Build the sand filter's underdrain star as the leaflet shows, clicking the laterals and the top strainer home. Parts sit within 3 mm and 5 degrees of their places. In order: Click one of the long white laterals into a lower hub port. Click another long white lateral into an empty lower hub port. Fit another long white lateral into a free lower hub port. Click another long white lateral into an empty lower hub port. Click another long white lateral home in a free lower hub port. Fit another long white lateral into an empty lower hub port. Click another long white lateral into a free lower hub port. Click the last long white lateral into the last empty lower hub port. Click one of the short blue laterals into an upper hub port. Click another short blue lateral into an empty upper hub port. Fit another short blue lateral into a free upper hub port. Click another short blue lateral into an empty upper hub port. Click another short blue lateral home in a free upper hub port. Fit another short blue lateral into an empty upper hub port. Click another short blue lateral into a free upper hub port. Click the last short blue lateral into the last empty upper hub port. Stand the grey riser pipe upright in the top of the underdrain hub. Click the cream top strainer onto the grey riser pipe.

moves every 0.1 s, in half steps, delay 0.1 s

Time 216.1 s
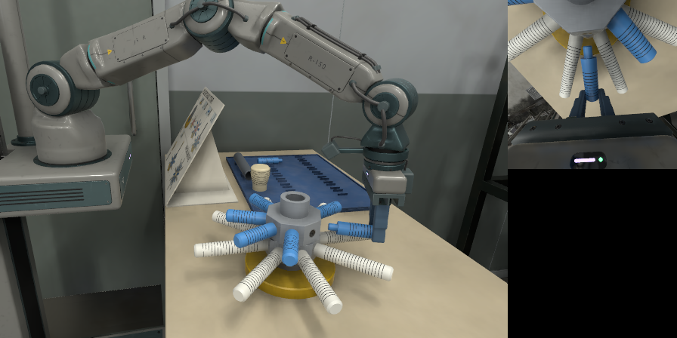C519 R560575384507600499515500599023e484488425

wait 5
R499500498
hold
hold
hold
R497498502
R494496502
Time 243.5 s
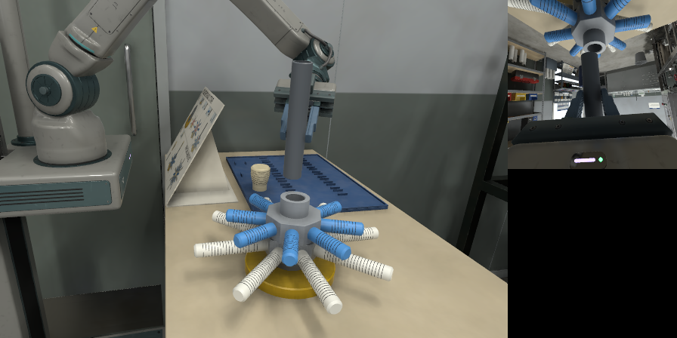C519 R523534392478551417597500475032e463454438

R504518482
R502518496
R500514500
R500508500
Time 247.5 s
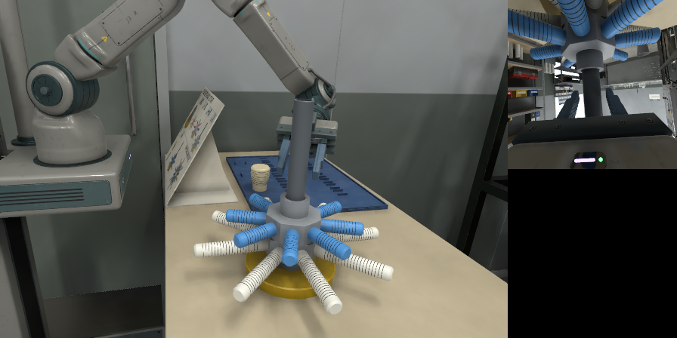C519 R524549389477543413596499474050e473465438

R501498504
R507488522
R512478543
R514476549502500499500
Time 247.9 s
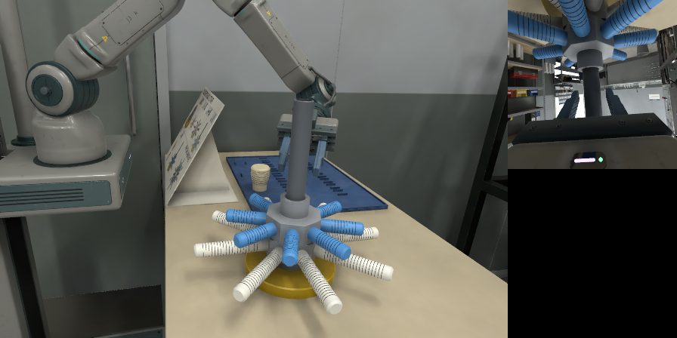C519 R525547392477544413596499474050e473464439

R513480545504498499500
R510486547513498498500
R505492558524496492500
R499500580536494488500
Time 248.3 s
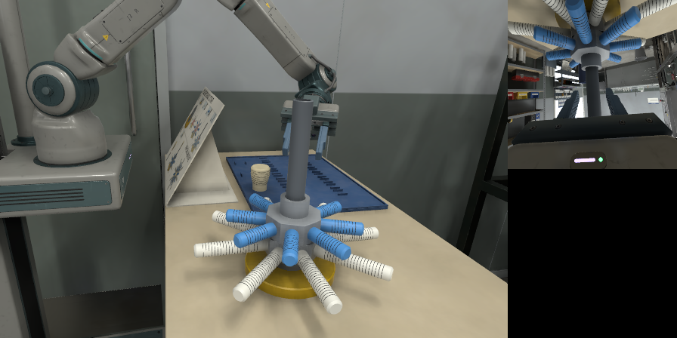C519 R527543403479550416597499475050e471462443

R493508602546492489524
R489514617551492488500
R487518621552492487500
R482522625553492488500e462468486
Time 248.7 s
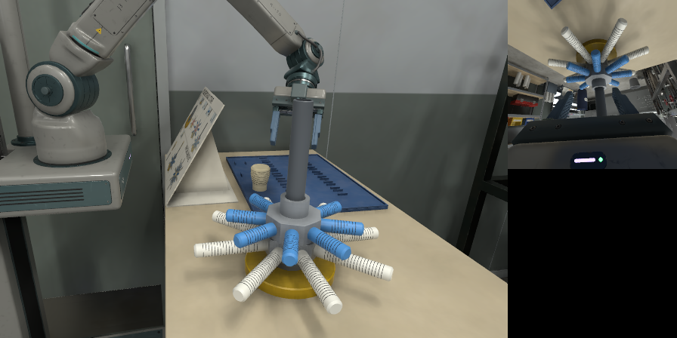C519 R525545425489576436598499481074e463453443

R478526625553492491500
R477530624554492493500
R477534624554490493500
R474536620554490493500
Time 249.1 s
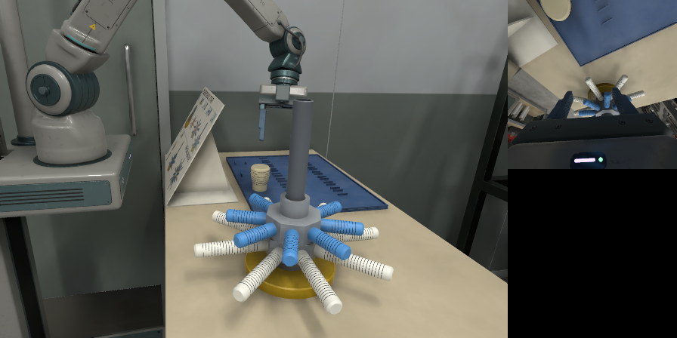C519 R520551452497595469599499487074e455447440

R473538616554492495500
R475538608554492495500
R478540598552490497500
R482538577548492497500
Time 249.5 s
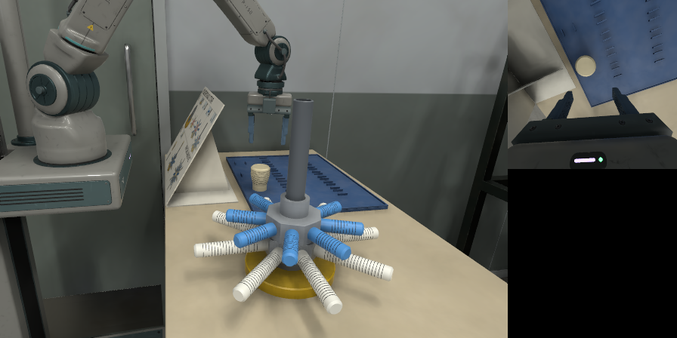C519 R514559476501600507600499494074e454447436

R487536554542494499500
R491530531530494500500
R496526515519496499500
R498524507
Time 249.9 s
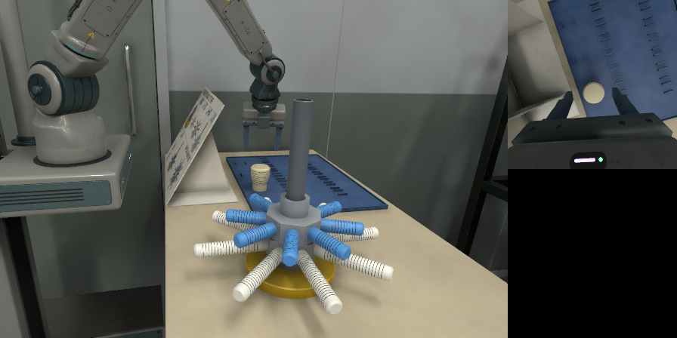C519 R512566486500595532600500499074e459453425

R498524501504500499500
R500516500
R502508499
hold
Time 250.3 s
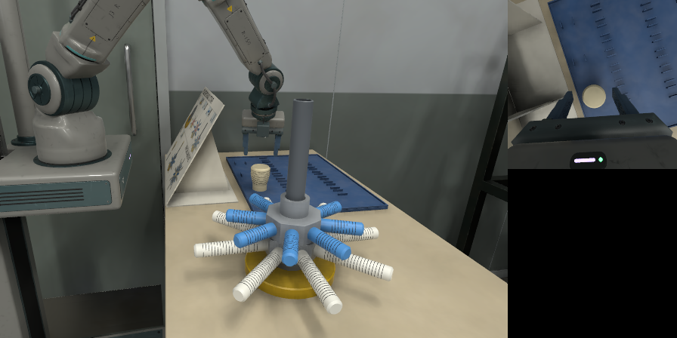C519 R511570487500594535600500500074e462456423

hold
hold
R501516494498500501500
R501532492
R501544494
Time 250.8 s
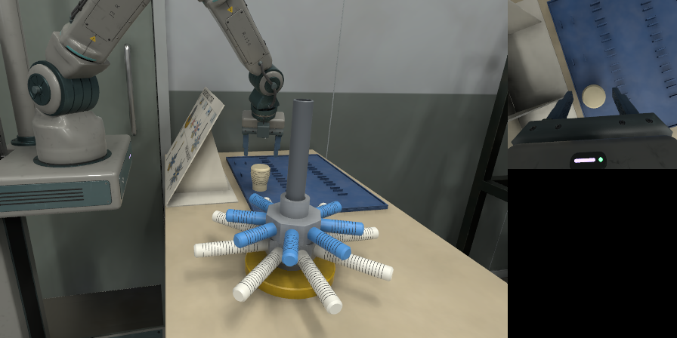C519 R511571486500594534600500500074e462457423

R500548497
R499544498
R500536500
R500526500
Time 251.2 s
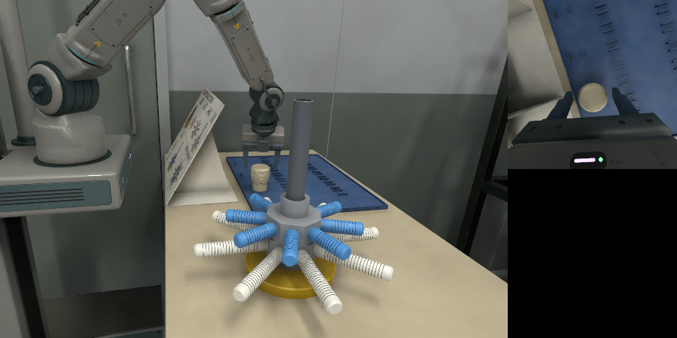C519 R512581485500594534600500500074e468462423

R500518500500500500460
R500508500500502500460
R499502498500502500460
R499500498500500500490
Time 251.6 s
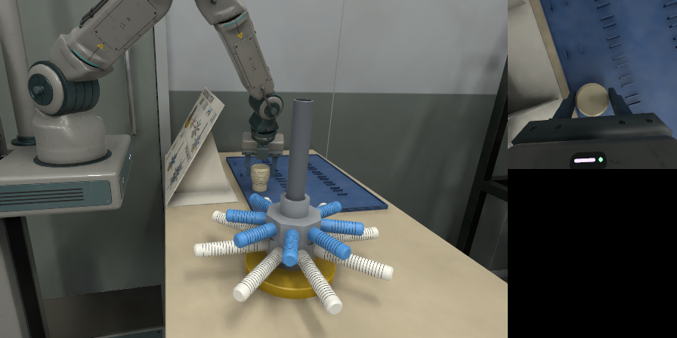C519 R512585485500594534600500500060e470465424

R502496499500500500490
R502478499500500500490
R500454497
R501434484
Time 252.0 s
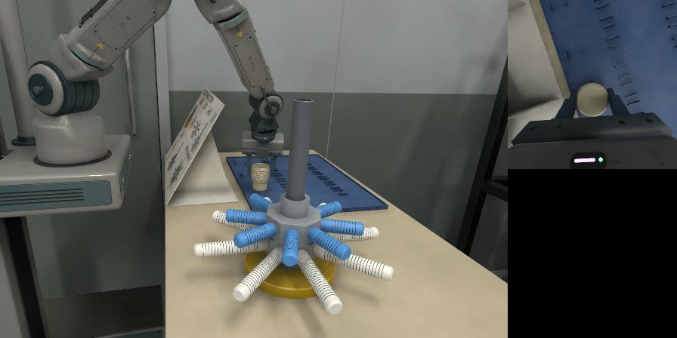C519 R512583485500594534600500499055e469463423

R504420468
R507406448
R509398434
R510396429
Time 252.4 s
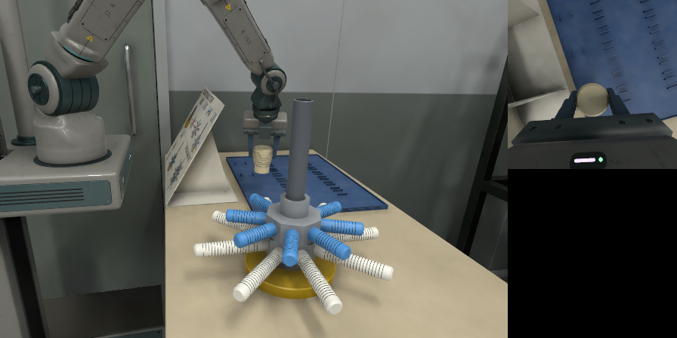C519 R513567479500594534600500499055e458455418

R510398426
R511400423e439474470
R510404419e447480475
R511408413
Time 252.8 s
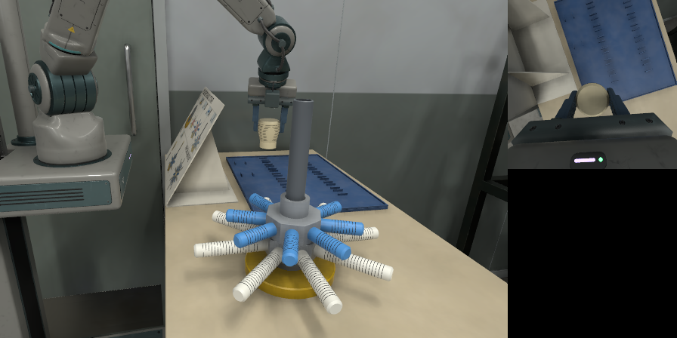C519 R515544463500594534600500499055e444447412

R512408412
R512410412
R512412412
R513416406
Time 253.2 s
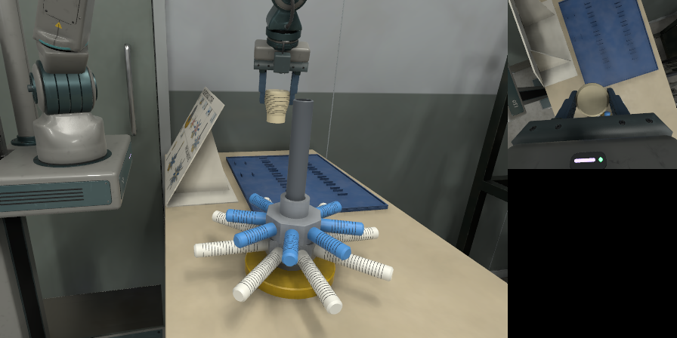C519 R517527446500594534600500499055e435444408

R512422402
R513430396
R514440391
R516450387
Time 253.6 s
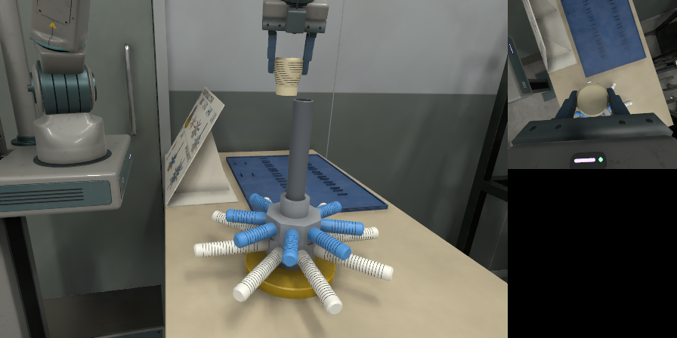C519 R520507423500594534600501499055e433445404

R515462388
R512476402
R510490419500498500500
R509504444
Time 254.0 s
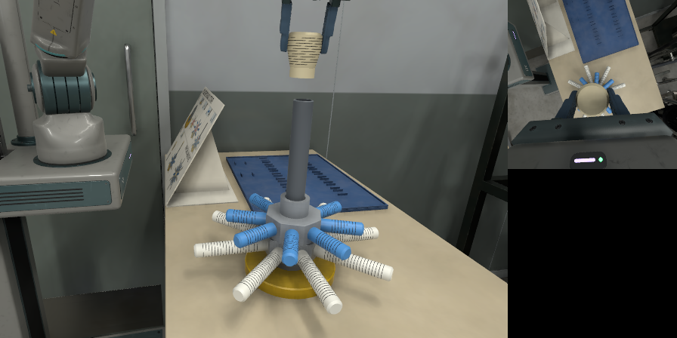C519 R524498400500594534600501499055e438452397

R505516466500500500500
R502520486
R500520497
R500514500
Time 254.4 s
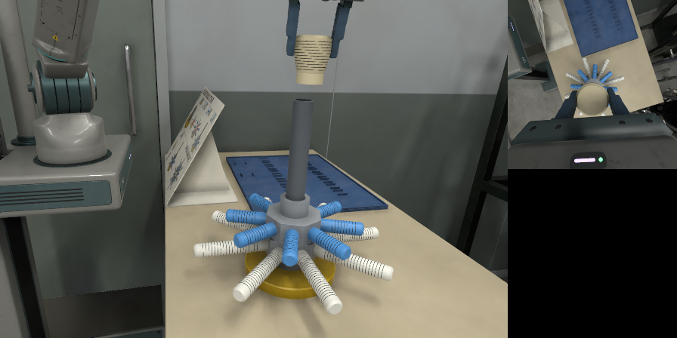C519 R525501391499594534600501499055e441456394

R500508500
hold
hold
hold
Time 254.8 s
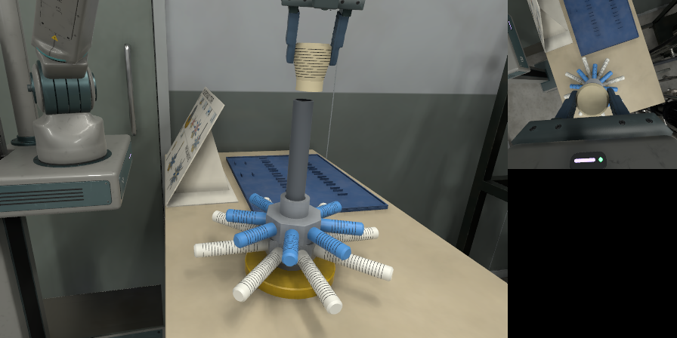C519 R525503391499594534600501499055e441456393

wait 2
R498502501
R494504502
R491506501
R491506501
R494508502
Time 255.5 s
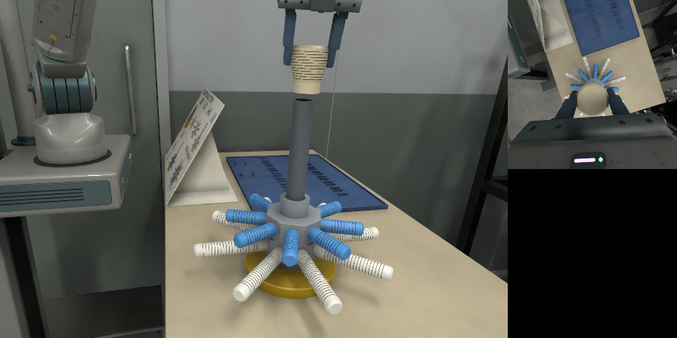C519 R524504391499594534600501499055e439455393

R498510501e496504491
R500510500
R500512497
R500512500
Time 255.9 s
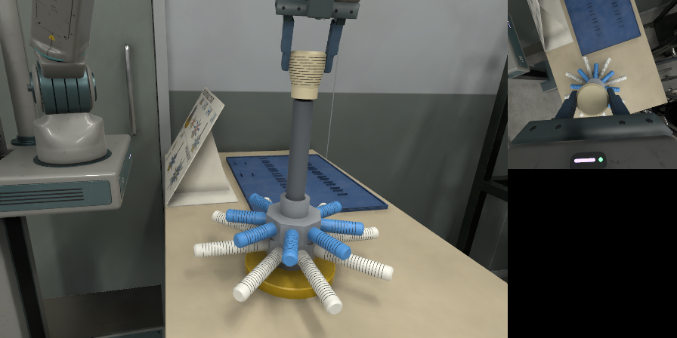C519 R524506391499594534600501499055e438456392

R498512501
R498512501
R500510500
R500510500
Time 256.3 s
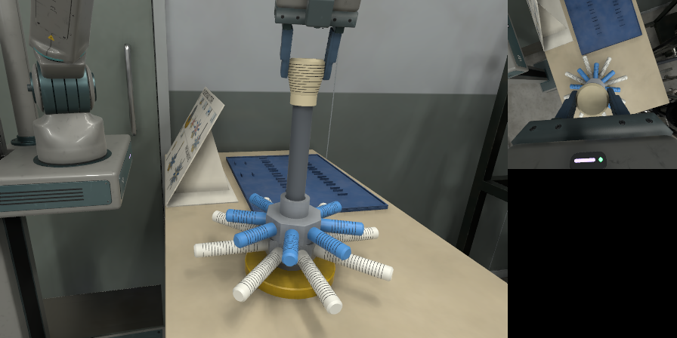C519 R523509391499594534600501499055e438456391

R500512500
R500512500
R500510500
R500512500
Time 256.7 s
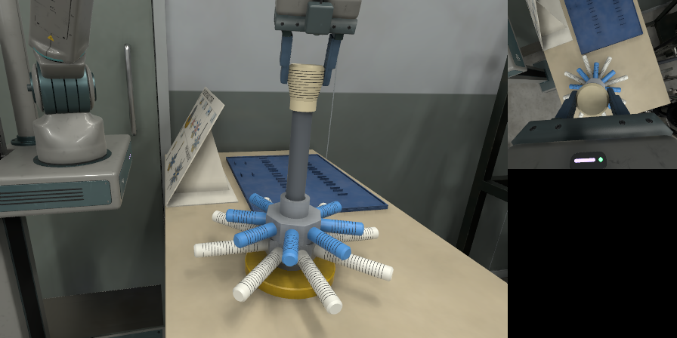C519 R523511391499594534600501500055e438456391

R500516500
R502522499503500500500
R502500499500500500500
R502500499500500500500
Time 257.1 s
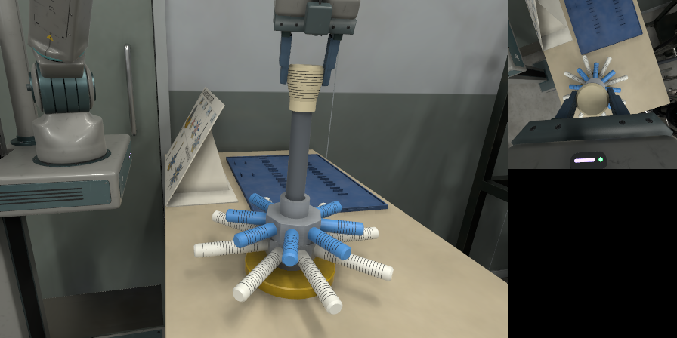C519 R523511391500594534600500499055e438456391

hold
hold
hold
hold
R501500502501500502519
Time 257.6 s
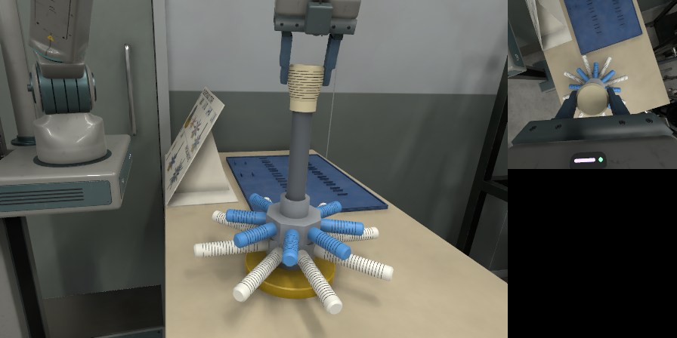C519 R523511391500594534600500500055e438456391

hold
hold
hold
hold
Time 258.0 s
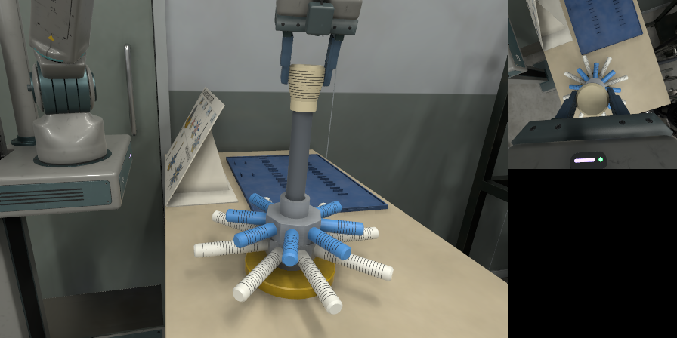C519 R524511391499594535600501499055e438456391

hold
R500492500
R500470500
R498452501
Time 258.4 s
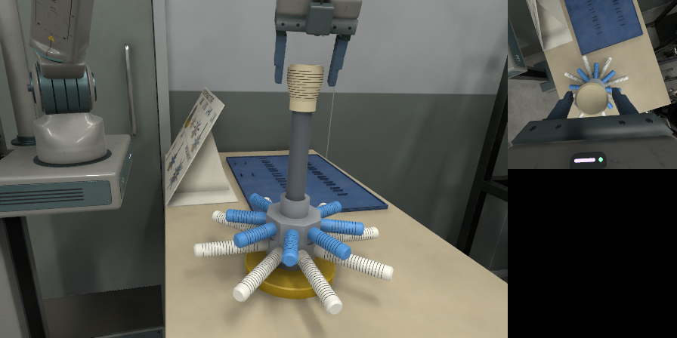C519 R524510391499594535600501499074e438456391

R497450502
R489450505
R472444513
R459436518
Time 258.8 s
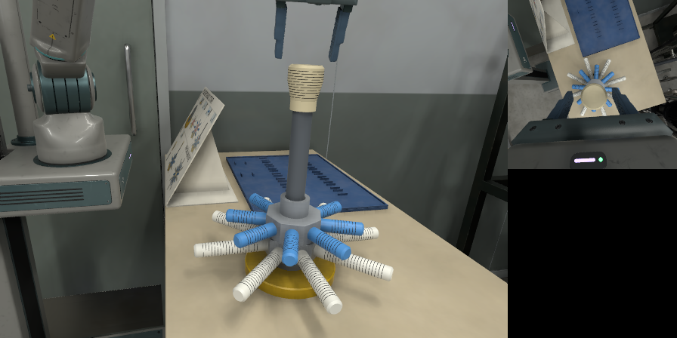C519 R523500392499594535600501499074e438454393

R455436520
R463448517
R477464512
R488478507
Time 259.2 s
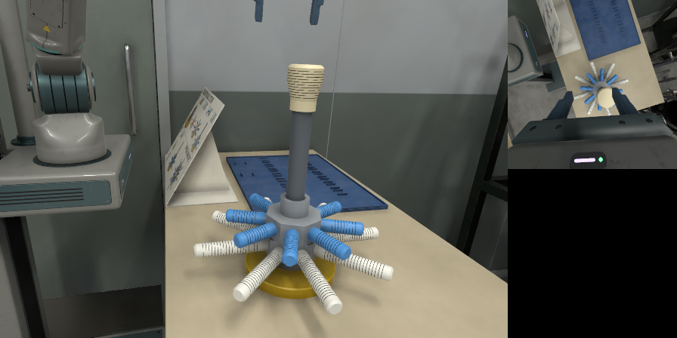C519 R514487396499594535600501499074e431447398

R496490501
R500496500
hold
hold
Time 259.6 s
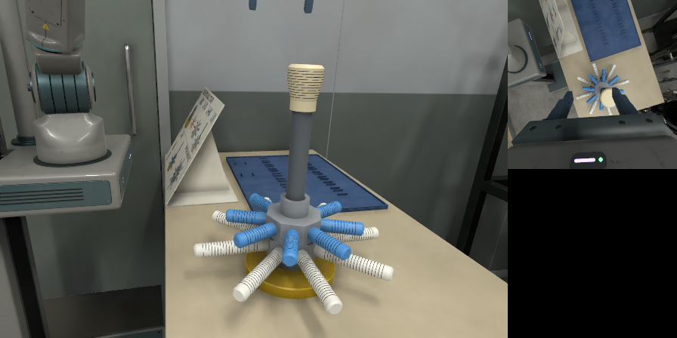C519 R512484396499594535600501499074e430446399

hold
hold
hold
hold
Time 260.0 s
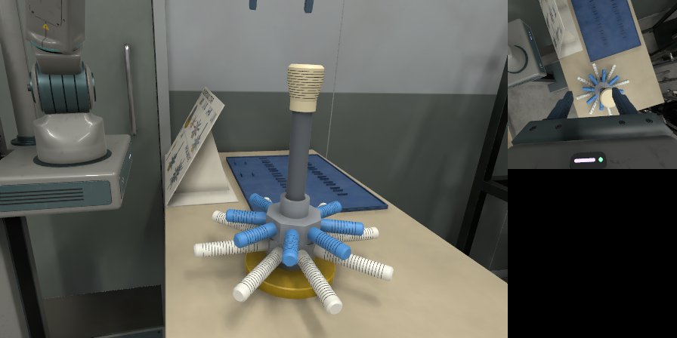C519 R512484396499594535600501499074e430446399

hold
hold
hold
hold
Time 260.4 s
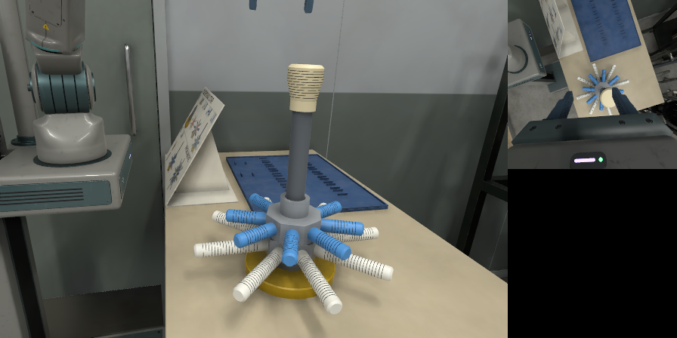C519 R512484397499594535600501499074e430446399

done
